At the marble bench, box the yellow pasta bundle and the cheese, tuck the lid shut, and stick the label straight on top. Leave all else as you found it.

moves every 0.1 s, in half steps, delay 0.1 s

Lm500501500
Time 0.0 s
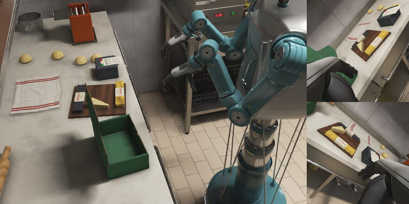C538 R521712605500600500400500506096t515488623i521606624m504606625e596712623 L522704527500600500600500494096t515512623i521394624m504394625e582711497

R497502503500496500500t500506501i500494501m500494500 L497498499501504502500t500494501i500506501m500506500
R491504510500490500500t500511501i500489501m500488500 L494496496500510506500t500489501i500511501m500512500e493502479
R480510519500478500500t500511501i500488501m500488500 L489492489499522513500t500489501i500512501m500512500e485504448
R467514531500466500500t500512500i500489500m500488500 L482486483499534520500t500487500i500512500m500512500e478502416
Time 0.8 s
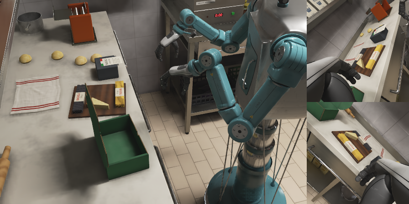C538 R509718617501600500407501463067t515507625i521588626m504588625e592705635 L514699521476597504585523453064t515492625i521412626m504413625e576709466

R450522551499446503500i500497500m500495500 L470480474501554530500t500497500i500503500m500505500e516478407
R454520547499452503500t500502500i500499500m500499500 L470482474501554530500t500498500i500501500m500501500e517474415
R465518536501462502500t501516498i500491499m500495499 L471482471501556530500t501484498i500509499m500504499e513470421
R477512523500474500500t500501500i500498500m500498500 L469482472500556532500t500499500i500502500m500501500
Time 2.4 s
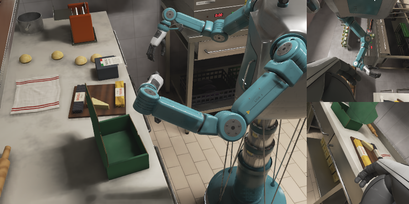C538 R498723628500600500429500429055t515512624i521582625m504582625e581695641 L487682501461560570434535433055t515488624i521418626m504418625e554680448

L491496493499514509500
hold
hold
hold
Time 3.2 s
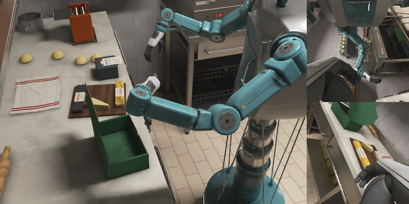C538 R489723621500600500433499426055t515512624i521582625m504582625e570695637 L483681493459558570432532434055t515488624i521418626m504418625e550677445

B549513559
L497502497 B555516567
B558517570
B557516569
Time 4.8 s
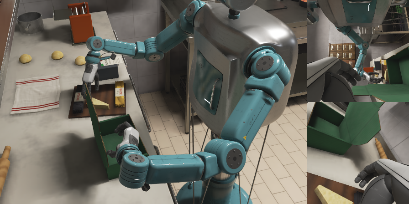C538 R425723549500600500465500406056t515512624i521582625m504582625e494695595 L467681428436558550461532414055t515488624i521418626m504418625e547677409

hold
hold
R502510504
R503522507
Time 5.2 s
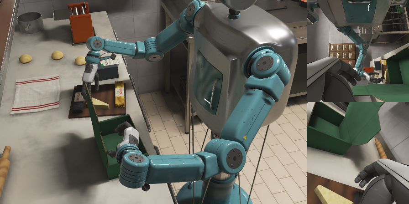C538 R425724549500600500465500406056t515512624i521582625m504582625e494695595 L466682428436558550461532414055t515488624i521418626m504418625e547677409

R505538511
R505550511500502500500
R503554507
R502552504
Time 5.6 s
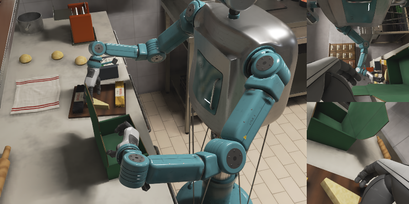C538 R425733551500600500464500407056t515512624i521582625m504582625e497698596 L467681428436558550461532414055t515488624i521418626m504418625e547677409

R501542502
R500532500
R500516500
hold
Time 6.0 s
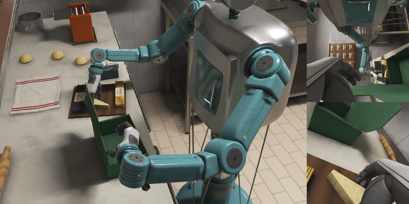C538 R425740551500600500464500407056t515512624i521582625m504582625e498699595 L466681428436558550461532414055t515488624i521418626m504418625e547677409

R500500500
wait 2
Rt500506500i500495500m500495500
hold
Ri500495500m500495500
Rt500504500i500495500m500495500
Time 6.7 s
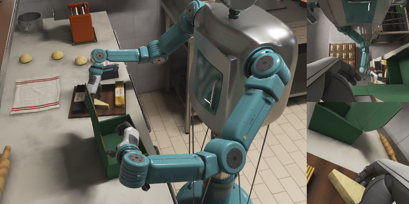C538 R425740551500600500464500407047t515516624i521578625m504578625e498699595 L467681428436558550461532414055t515488624i521418626m504418625e547677409

Rt500504500i500495500m500495500
Ri500495500m500495500
Rt500499500i500495500m500501500
Ri500495500m500501500
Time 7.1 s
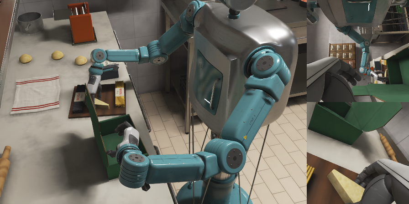C538 R425740551500600500465500407039t515519624i521572625m504574626e498699595 L467681428436558550461532414055t515488624i521418626m504418625e547677409

Ri500495500
Rt500503500i500499500m500498500
Rt500508499i500498499m500497499
hold
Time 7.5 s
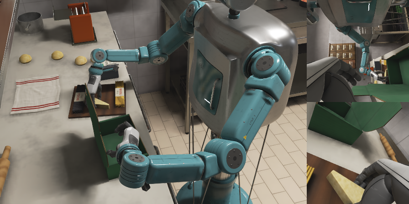C538 R425740551500600500464500407037t515519624i521569625m504573625e498699595 L467681428436558550461532414055t515488624i521418626m504418625e547677409

Ri500497499
Ri500496499
Rt501507499i500495499m500497500
Rt501508499
Rt501509499i500494499m500496499
R500498500
R500486500i499494499
R500472500t500510498
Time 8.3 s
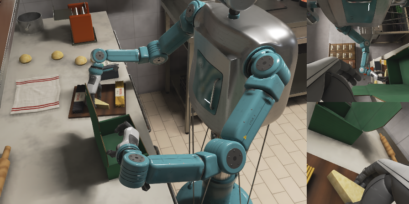C538 R425739551500600500465500406036t516520624i521569625m504573625e498699595 L466682428436558550461532414055t515488624i521418626m504418625e547677409

R503452497
R506436489i500493498
R515424474500502500500t501511498m500496499
R527422456500504500500t501512498i500492498
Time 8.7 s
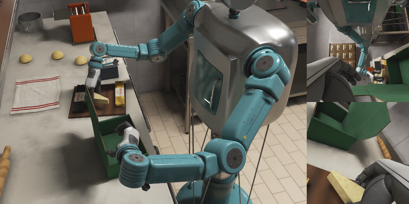C538 R427727549500600500464500407036t515520624i521568625m504573625e497697596 L466681428436558550461532414055t515488624i521418626m504418625e547677409

R544430439500508500500
R556444425499510498500
R565466417499512498500e514524462
R570484413500512500500e523530456
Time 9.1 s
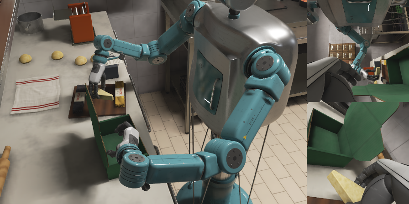C538 R438715534500600500458500409036t515520624i521568625m504573625e498700592 L466681428436558550461532414055t515488624i521418626m504418625e546677409

R573498409500512500500e528532452
R570502408499514498500
R564506404499514498500
R556508401500512500500
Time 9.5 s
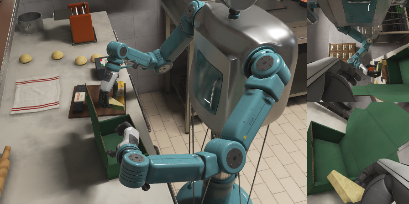C538 R452715515500600500449500414036t515520624i521568625m504573625e503706581 L467681428436559550461532414055t515488624i521418626m504418625e546677409

R545510406500512500500e509508444
R536508414498510501500e490494465
R524508438498508501500e481488486
R513506462e485490491
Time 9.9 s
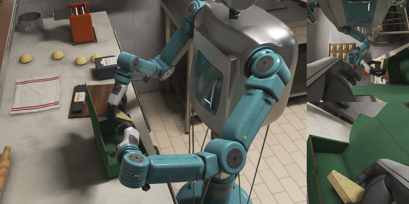C538 R460717498500600500443500418036t515520624i521568625m504573625e503706573 L467682428436558550461532414055t515488624i521418626m504418625e546677409

R506502482499502498500
hold
R500500500500500500500
hold
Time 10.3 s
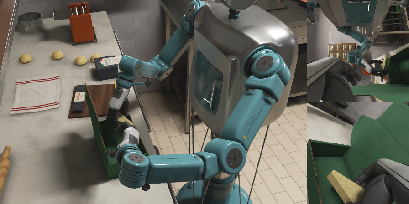C538 R461718496500600500442500419036t515520624i521568625m504573625e502705572 L466681428436558550461532414055t515488624i521418626m504418625e547677409

hold
hold
R499510498
R500524496
R500546496
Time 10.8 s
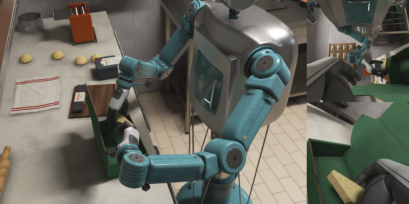C538 R461720495500600500442500419036t515520624i521568625m504573625e503706572 L466682428436558550461532414055t515488624i521418626m504418625e547677409

R500562496
R500572500
R500572500
R500560500
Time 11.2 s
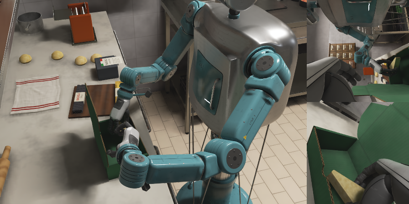C538 R461734495500600500442500419036t515520624i521568625m504573625e508709574 L466681428436558550461532414055t515488624i521418626m504418625e547677409

R500546500
R500534500
R500524500500502500500
R500512500
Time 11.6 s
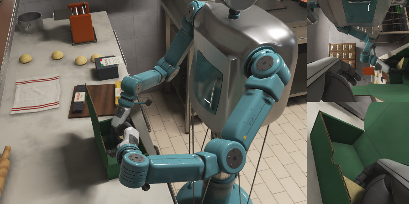C538 R461742495500600500442500419036t515520624i521568625m504573625e510710575 L466681428436558550461532414055t515488624i521418626m504418625e547677409

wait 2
Rt500506499i500496499m500498499
Rt500499500i500499500m500499500
Ri500501500m500501500
Rt500499500i500502500m500502500
Rt500499500i500503500m500503500
Rt500497500i500503500m500503500
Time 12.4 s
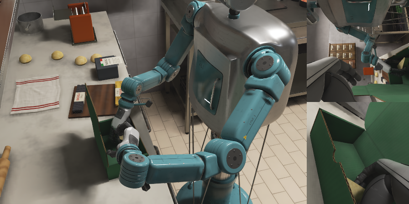C538 R461742495500600500441500419041t515517624i521571625m504575625e510710575 L467682428436558550461532414055t515488624i521418626m504418625e547677409

R500500500t500496500i500507500m500504500
Rt500498500
Ri500505500
hold
R500494500
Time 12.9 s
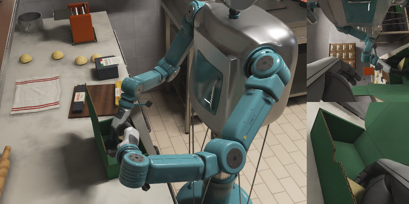C538 R461742495500600500441500419049t515515624i521578625m504579625e510710575 L467681428436558550461532414055t515488624i521418626m504418625e547677409

R500482500
R500464500
R503446501
R505426502
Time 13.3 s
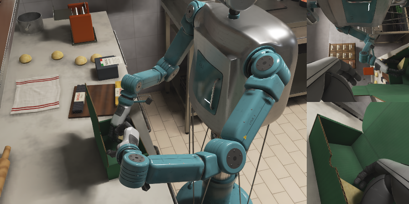C538 R461736495500600500441500419049t515515624i521578625m504579625e508709575 L466681428436558550461532414055t515488624i521418626m504418625e547677409

R510410504
R513408521500506500500
R508418546500516500500
R499444576500526500500
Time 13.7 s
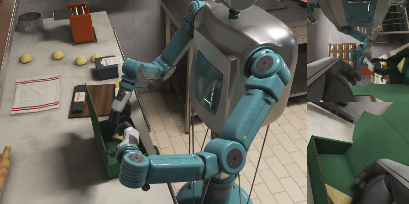C538 R463718499500600500437499422049t515515624i521578625m504579625e504707575 L467682428436558550461532414055t515488624i521418626m504418625e546677409

R488476598502534499500
R484498608502540499500
R482506609500542500500
R482510609500542500500
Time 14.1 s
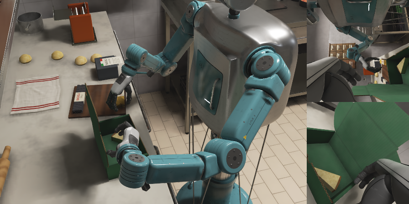C538 R460715521500600499419499442049t515515624i521578625m504579625e509708587 L466682428436558550461532414055t515488624i521418626m504418625e546677409

R480514610502540499500
R480516610502536499500
R482520609502534499500
R483524606500532500500
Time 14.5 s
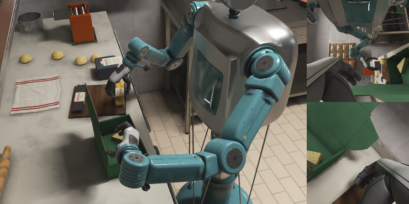C538 R456719546500600500405500468049t515515624i521578625m504579625e517708600 L466681428436558550461532414055t515488624i521418626m504418625e547677409

R483528606500530500500
R483530600502528499500
R485530590503524501500
R489526572503518501500
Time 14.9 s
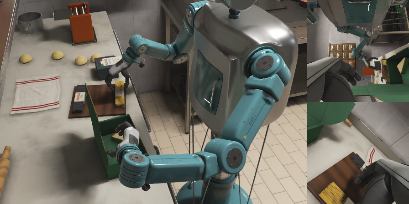C538 R453724564500600500401500485049t515515624i521578625m504579625e527707610 L466681428436558550461532414055t515488624i521418626m504418625e547677409

R493518551500512500500
R496508528500506500500
R498504510
hold
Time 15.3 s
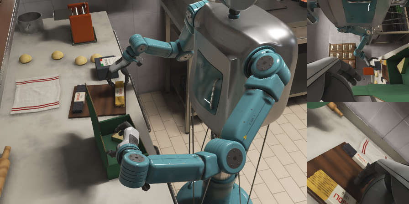C538 R452726572500600500400500490049t515515624i521578625m504579625e531706613 L467681428436558550461532414055t515488624i521418626m504418625e547677409

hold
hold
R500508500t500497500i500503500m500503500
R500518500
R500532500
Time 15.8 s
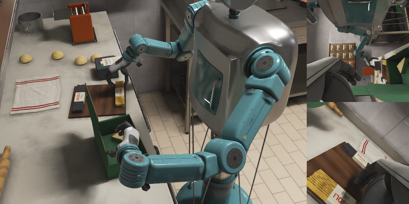C538 R452728571500600500400500490053t515513624i521581625m504581625e532706613 L466681428436558550461532414055t515488624i521418626m504418625e547677409

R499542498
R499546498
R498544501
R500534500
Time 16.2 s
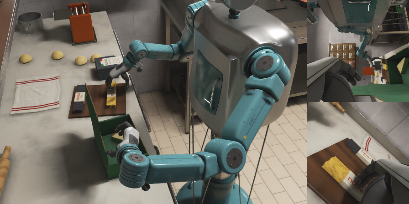C538 R451736571500600500400500490054t515512624i521581625m504582625e535707612 L467681428436558550461532414055t515488624i521418626m504418625e546677409

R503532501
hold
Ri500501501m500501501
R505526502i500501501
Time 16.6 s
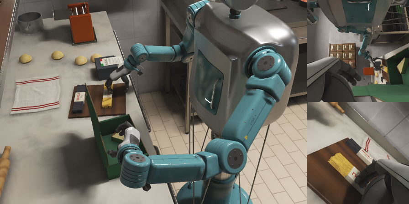C538 R451737571496600499401496490054t515512624i521581624m504581625e536708612 L467681428436558550461532414055t515488624i521418626m504418625e547677409

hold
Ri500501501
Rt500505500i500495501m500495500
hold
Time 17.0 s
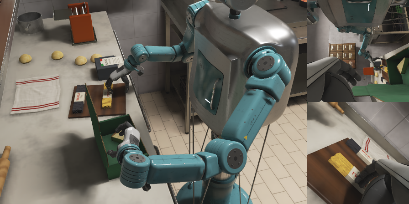C538 R451737571496600499401496490053t515513624i521581625m504580625e537708612 L467681428436558550461532414055t515488624i521418626m504418625e547677409

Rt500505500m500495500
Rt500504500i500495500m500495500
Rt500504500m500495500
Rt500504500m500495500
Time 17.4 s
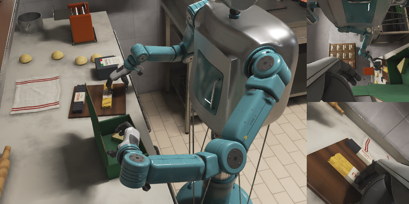C538 R450737571495600499401495490043t515519624i521580625m504573625e537708612 L467681428436558550461532414055t515488624i521418626m504418625e547677409

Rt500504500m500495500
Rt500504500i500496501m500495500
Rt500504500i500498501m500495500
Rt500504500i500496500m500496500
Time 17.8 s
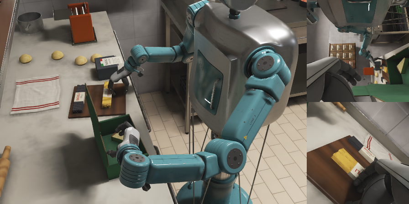C538 R451740571499600500400499490031t515524624i521573625m504566625e537708611 L466682428436559550461532414055t515488624i521418626m504418625e546677409

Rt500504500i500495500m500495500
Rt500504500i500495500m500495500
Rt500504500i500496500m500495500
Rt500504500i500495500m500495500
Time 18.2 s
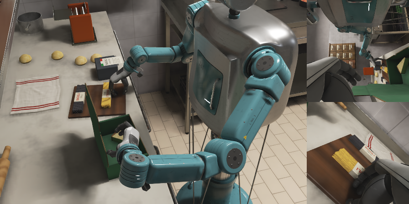C538 R451740571500600500400500490020t516528624i521567625m504560625e536708611 L466681428436558550461532414055t515488624i521418626m504418625e546677409

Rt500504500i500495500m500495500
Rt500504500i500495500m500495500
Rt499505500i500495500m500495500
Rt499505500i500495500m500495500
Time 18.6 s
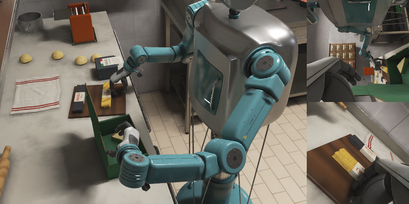C538 R452740571500600500400500490010t515533625i521561625m504554625e536708611 L467681428436558550461532414055t515488624i521418626m504418625e547677409

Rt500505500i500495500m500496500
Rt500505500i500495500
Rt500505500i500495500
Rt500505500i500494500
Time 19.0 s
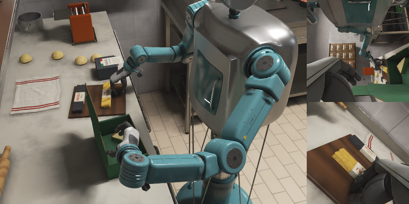C538 R451740571500600500400500490000t515539625i521555626m504550625e536708611 L467681428436558550461532414055t515488624i521418626m504418625e547677409

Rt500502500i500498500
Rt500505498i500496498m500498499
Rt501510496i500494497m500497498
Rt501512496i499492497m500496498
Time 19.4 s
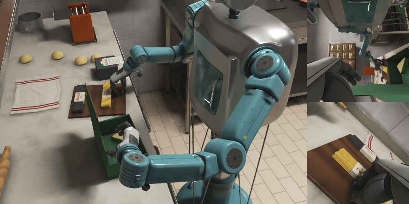C538 R451740571500600500400500490000t515543624i521552625m504549625e536708611 L467681428436558550461532414055t515488624i521418626m504418625e547677409

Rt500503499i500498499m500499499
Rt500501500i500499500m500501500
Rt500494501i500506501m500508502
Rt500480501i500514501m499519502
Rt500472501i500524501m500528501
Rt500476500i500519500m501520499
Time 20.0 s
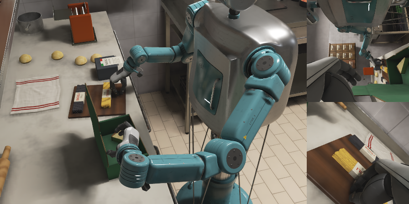C538 R451740571500600500400500490016t515531625i521562626m503563626e536708611 L467681428436558550461532414055t515488624i521418626m504418625e547677409

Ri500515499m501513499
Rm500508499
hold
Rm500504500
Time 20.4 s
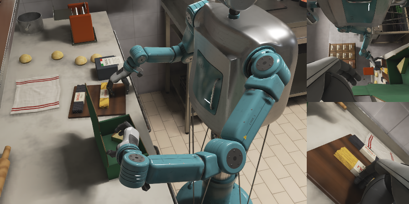C538 R452740571500600500400500490053t515513625i521581625m504581625e536708611 L467681428436558550461532414055t515488624i521418626m504418625e547677409

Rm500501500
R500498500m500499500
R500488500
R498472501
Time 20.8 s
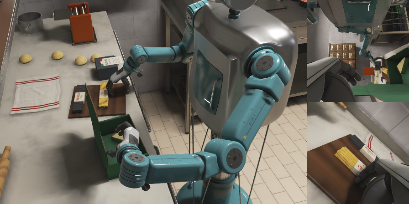C538 R452739571500600500400500490055t515512625i521581625m504582625e536708611 L467681428436558550461532414055t515488624i521418626m504418625e547677409

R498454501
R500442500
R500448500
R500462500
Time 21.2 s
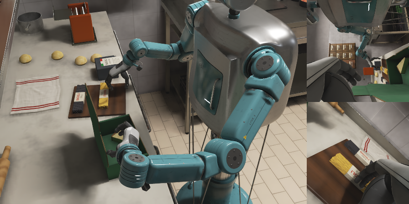C538 R451729571500600500400500490055t515512625i521581625m504582625e532706613 L467681428436558550461532414055t515488624i521418626m504418625e547677409

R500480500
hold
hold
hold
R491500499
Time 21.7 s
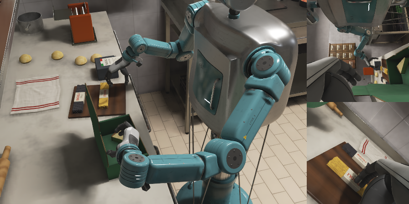C538 R451727571500600500400500490055t515512625i521581625m504582625e531706613 L467681428436558550461532414055t515488624i521418626m504418625e547677409

R478500498
R457500496
R441500494500502500500
R434500493
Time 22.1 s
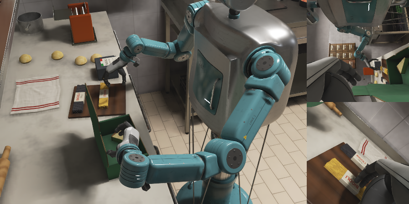C538 R445727571500600500400500490055t515512625i521581625m504582625e524706610 L467681428436558550461532414055t515488624i521418626m504418625e547677409

R437500494500502500500
R451500496
R469500498
R486500497
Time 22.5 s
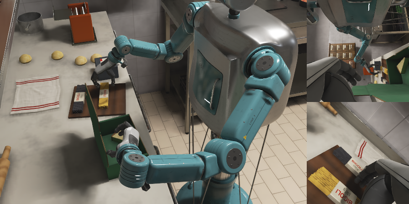C538 R433727570500600500400501492055t515512625i521581625m504582625e515704607 L466682428436558550461532414055t515488624i521418626m504418625e547677409

hold
R500500500
hold
hold
R500508500
